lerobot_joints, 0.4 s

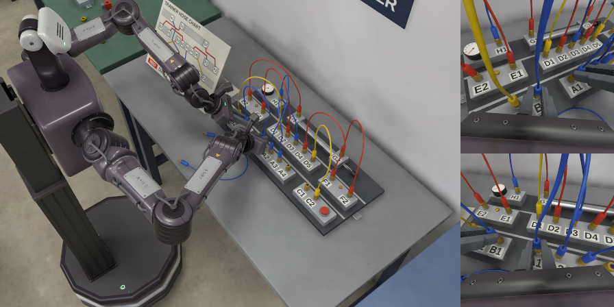R joints 120 87 -132 120 -29 -13 94, 544 -306 86, 72 25 -64, 34 -94 1, 12. L joints 102 -7 -109 84 -48 -27 148, 544 -205 82, 63 -36 -69, -49 -87 1, 12. Torso joints 640. Base. Camera -75 -1072 1333, 32 50 -80, 81 -58 -4
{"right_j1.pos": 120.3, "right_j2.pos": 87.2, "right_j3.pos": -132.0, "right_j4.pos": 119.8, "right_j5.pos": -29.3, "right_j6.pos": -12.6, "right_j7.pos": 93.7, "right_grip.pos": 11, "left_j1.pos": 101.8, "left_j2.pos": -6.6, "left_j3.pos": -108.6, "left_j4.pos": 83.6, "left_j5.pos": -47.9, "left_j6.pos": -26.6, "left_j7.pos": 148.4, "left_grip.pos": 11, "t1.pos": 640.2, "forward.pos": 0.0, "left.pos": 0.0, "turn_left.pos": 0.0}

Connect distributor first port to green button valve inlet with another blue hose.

{"right_j1.pos": 116.0, "right_j2.pos": 84.7, "right_j3.pos": -130.8, "right_j4.pos": 118.3, "right_j5.pos": -29.2, "right_j6.pos": -12.4, "right_j7.pos": 94.9, "right_grip.pos": 0, "left_j1.pos": 101.8, "left_j2.pos": -6.5, "left_j3.pos": -107.0, "left_j4.pos": 82.8, "left_j5.pos": -50.1, "left_j6.pos": -24.5, "left_j7.pos": 147.3, "left_grip.pos": 0, "t1.pos": 635.8, "forward.pos": 0.0, "left.pos": -0.1, "turn_left.pos": 0.0}
